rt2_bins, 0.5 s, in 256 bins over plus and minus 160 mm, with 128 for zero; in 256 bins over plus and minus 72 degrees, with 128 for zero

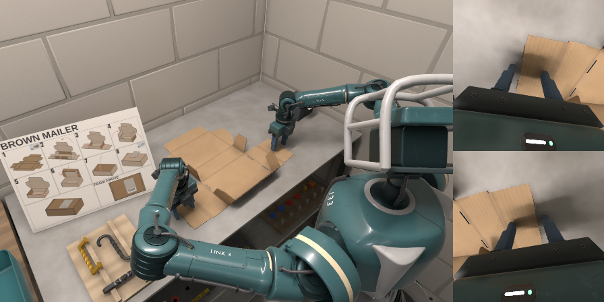R 515 -236 19, 0 6 -100, 3 -100 -6, 54. L 494 251 20, 1 -7 -100, 5 -100 8, 54. Base. Camera -59 533 825, 57 -48 -67, -65 -76 0

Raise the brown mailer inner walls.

0 128 139 124 128 128 128 129 128 117 123 128 128 128 131 128 128 128
